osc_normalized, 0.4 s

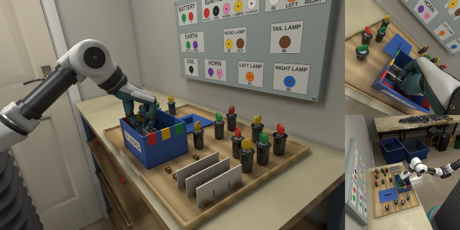R 513 -319 933, -5 -2 -100, 100 1 -5, 0, tips 14 40 124, 24 53 125, 5 53 125, -10 43 56, -22 41 51. Base. Camera 318 -825 1163, 47 81 -35, 84 -54 -11

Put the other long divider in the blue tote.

[0.004, -0.001, -0.057, -0.005, 0.006, 0.000, 1.00, 0.000, 0.000, 0.000, 0.000, 0.000, 0.000, 0.000, 0.000, 0.000, 0.000, 0.000, 0.000, 0.000, 0.000, 0.000, 0.000, 0.000, 0.000]
